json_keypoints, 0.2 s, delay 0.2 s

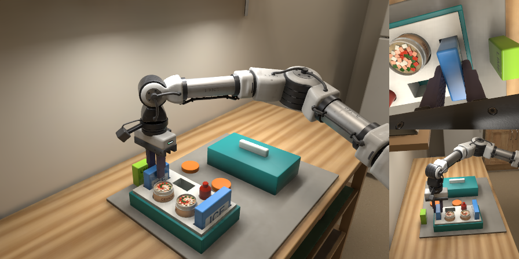R 795 194 956, 0 0 -100, 100 8 0, 24. Base. Camera 229 606 1413, 64 -63 -43, -69 -72 1
{"arm": {"points": [795.2, 194.0, 1075.5, 773.7, 192.6, 955.5, 817.1, 196.2, 955.6]}, "base": [0.0, 0.0, 0.000]}

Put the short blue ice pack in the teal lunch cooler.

{"arm": {"points": [795.3, 194.0, 1078.0, 768.7, 192.2, 957.9, 822.1, 196.5, 958.0]}, "base": [0.0, -0.1, 0.000]}
